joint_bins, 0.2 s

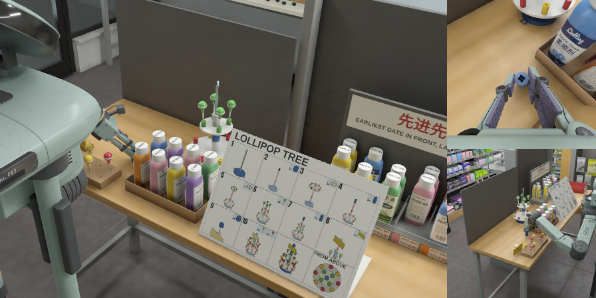R joints -97 73 80 124 84 70 21, 657 127 55, 45 -46 -77, -71 -71 0, 25. Torso joints 619. Base. Camera -383 -745 946, 74 39 -55, 49 -87 4

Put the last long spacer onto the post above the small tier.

135 136 116 126 119 132 121 31 128 128 128 128
